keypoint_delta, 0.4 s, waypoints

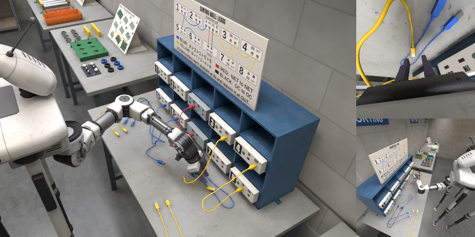R 128 1096 945, 46 88 -12, 24 1 97, 32. Base. Camera 1173, 0 62 78, 100 0 0

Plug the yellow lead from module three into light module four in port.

R514526493501499500501499500 B500500500
